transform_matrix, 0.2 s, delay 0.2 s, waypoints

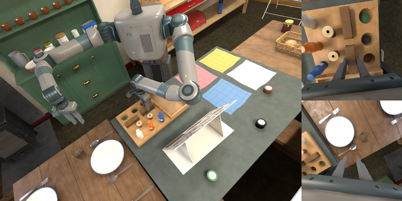R 604 -346 218, 1 0 -100, 19 -98 0, 41. L 355 8 71, 0 0 -100, -64 -77 1, 35. Base. Camera 1026 367 985, -60 -28 -75, -21 96 -19
right matrix: 0.982 0.189 0.006 0.604 0.189 -0.982 0.000 -0.346 0.006 0.001 -1.000 0.218; gripper: 0.041
left matrix: 0.769 -0.639 -0.003 0.355 -0.639 -0.769 -0.004 0.008 0.000 0.005 -1.000 0.071; gripper: 0.035
base: 0.000 0.000 0.000

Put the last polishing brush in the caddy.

right matrix: 0.982 0.189 0.006 0.604 0.189 -0.982 -0.001 -0.346 0.006 0.002 -1.000 0.218
left matrix: 0.777 -0.630 -0.001 0.354 -0.630 -0.777 -0.004 0.009 0.002 0.003 -1.000 0.068; gripper: 0.032
base: 0.000 0.000 -0.001
